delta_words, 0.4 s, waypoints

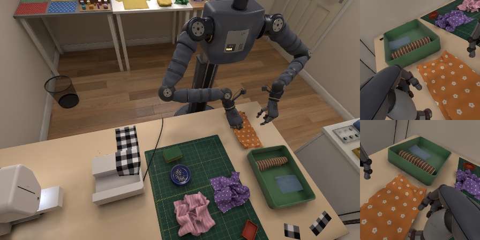R 405 851 598, 29 95 12, 38 0 -92, 25, tips 15 19 125, 15 74 126, 7 44 74, -10 40 66, -22 39 59. L 566 854 644, -32 95 -6, -15 1 99, 26, tips 15 -19 124, 15 -75 125, 6 -44 74, -10 -40 66, -21 -40 60. Base. Camera 1677, 6 81 58, 100 -8 0

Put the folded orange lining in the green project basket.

R right 14 down 50 away 4 tipaway 1 cw 5 close 1t501499500i500500500m500500499r500500499l500500500 L left 23 down 53 near 17 ccw 6 tipleft 1 close 1t500500500i500500500m500500499r500500500l500500500 B500500500
